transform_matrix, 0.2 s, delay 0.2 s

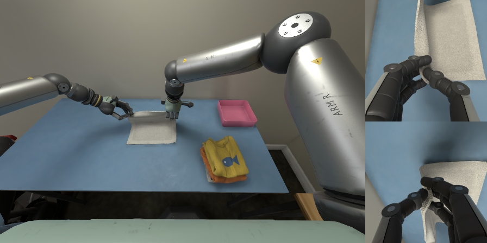R 612 61 115, 26 12 -96, -97 2 -26, 2, tips 0 -6 143, 23 1 144, 0 14 148, -23 2 145. L 611 304 116, 20 -62 -76, -95 6 -30, 0, tips 0 3 142, 23 -1 144, 0 -13 149, -23 -4 144. Base. Head 0 49. Camera 133 3 602, 66 0 -75, 0 -100 0
right matrix: 0.010 -0.966 0.259 0.612 -0.993 0.022 0.119 0.061 -0.120 -0.258 -0.959 0.115; gripper: 0.002; thumb: 0.000 -0.006 0.143; index: 0.023 0.001 0.144; middle: 0.000 0.014 0.148; ring: -0.023 0.002 0.145
left matrix: -0.231 -0.952 0.199 0.611 -0.785 0.061 -0.617 0.304 0.576 -0.299 -0.761 0.116; gripper: 0.000; thumb: 0.000 0.003 0.142; index: 0.023 -0.001 0.144; middle: 0.000 -0.013 0.149; ring: -0.023 -0.004 0.144
base: 0.000 0.000 0.000
head: 0.002 0.849

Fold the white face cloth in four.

right matrix: 0.005 -0.930 0.367 0.588 -0.996 0.027 0.084 0.060 -0.088 -0.366 -0.926 0.104; gripper: 0.000; thumb: 0.000 0.005 0.137; index: 0.023 0.000 0.143; middle: 0.000 0.000 0.143; ring: -0.023 0.000 0.144
left matrix: -0.256 -0.921 0.294 0.587 -0.827 0.051 -0.559 0.303 0.500 -0.386 -0.775 0.105; thumb: 0.000 -0.005 0.138; middle: 0.000 0.000 0.143; ring: -0.023 -0.002 0.143
head: 0.005 0.850
